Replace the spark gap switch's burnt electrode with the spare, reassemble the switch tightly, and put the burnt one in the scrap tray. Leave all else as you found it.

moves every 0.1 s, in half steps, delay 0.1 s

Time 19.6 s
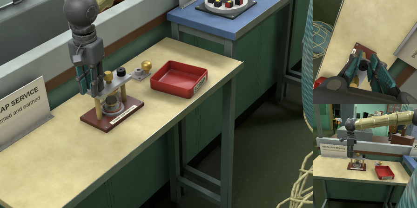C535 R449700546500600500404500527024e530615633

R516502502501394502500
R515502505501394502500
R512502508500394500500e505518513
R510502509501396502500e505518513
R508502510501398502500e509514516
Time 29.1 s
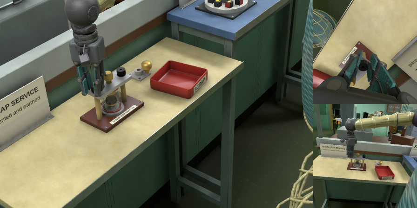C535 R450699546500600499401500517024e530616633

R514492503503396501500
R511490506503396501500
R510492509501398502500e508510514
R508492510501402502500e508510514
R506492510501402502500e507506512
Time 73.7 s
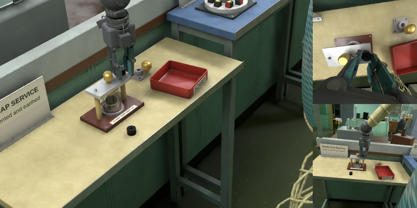C535 R470699569500600500582500557025e545558613

R509500511500388500500e512542577
R505500513500388500500e512544571
R504500514500390500500e511546569
R499500513501392502500
R496500512501394502500
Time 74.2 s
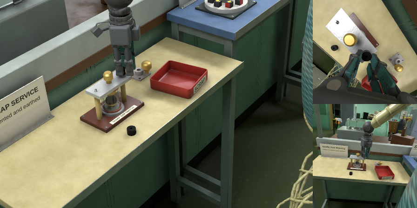C535 R471699572500600499492501600024e548570632

R494500511503396501500
R493500509503396501500
R490500508501398502500
R490500506501400502500e502534525
R489500505501400502500
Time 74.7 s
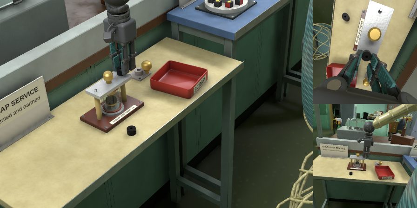C535 R469699575501600499412501547024e549582643

R488500503502400504500
R489500500502400504500
R488500496502400504500
R490500496501400502500
R491500493501398502500
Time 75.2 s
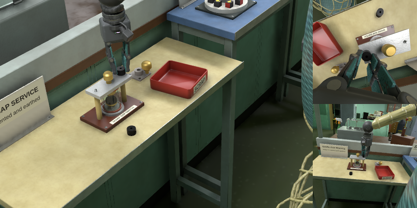C535 R466699575501600500411501455024e547592647

R492500490501398502500
R494500490499396503500
R495500489498404501500
R500500494500440500500
hold
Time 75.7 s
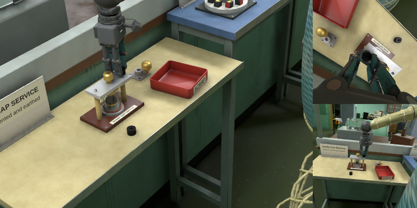C535 R464699572500600500477500403024e546598649

hold
hold
R503500507498544501510
R505500511498590501506
R507500512500604500500
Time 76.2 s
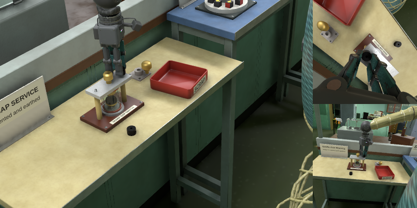C535 R464699573500600500464500407028e547597649

R510500509500604500500e507464491
R511498506498602501500e506462489
R512498504497600499500
R512498504499600498500
R512500502500600500500
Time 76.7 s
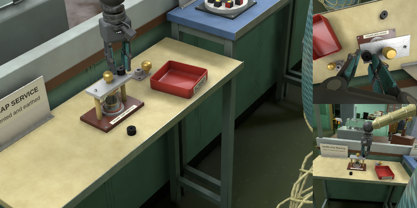C535 R466699575500600500405500470030e548589647

R512500497500600500500
R513500495499598498500
R510498494498600501500
R510498492498602501500e499454466
R508498488499602498500
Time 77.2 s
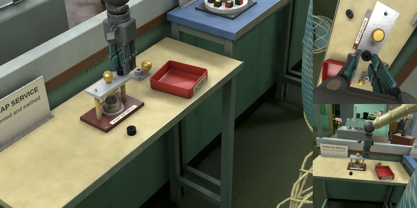C535 R470699574500600500421500561030e549580642

R507498486499604498500
R505500485500604500500
R501500487500606500500e492454443
R498500486500608500500e490454435
R495498487500608500500e490456433
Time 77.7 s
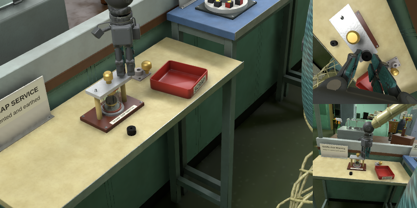C535 R471699571500600500509500600030e547567628

R493498488498608501500e488458429
R490500491498610501500e489460427
R491500493499594498470e490472435
R499500498499516498500
R507498506500432500500
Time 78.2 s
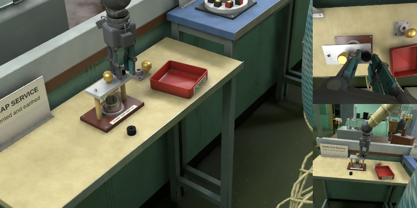C535 R469699568500600500589500546026e544557609

R511498511501396502500
R509498511501390502500e512538571
R505498513501388502500e511542569
R504498514500388500500e510546567
R499498513500392500500
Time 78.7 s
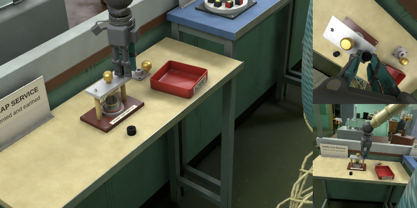C535 R471699571500600500512500599024e547568630

R496498512503396501500
R494498511503396501500
R493498509501396502500
R490496508501398502500
R490496506501400502500
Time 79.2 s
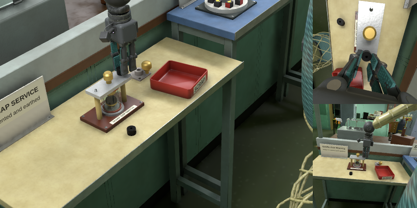C535 R470699574500600499423501563024e549581642

R489494505501400502500e501528519
R488492503501400502500
R489490500502402504500
R488490498502400504500
R490488496501400502500
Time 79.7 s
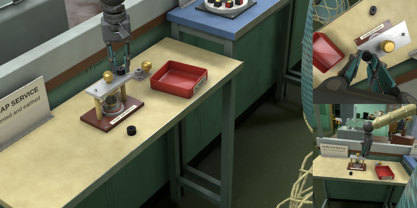C535 R466699575501600500404501473024e548590647

R491488493499398503500
R492490490499396503500
R494490490501396502500
R496490491500404500500
R498490494498440501500
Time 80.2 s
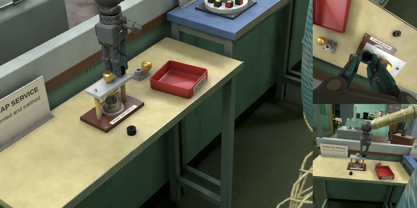C535 R464699572500600501469501405024e546598649

hold
hold
R501490502500500500500
R501490502500508500510
R503494507500544500506
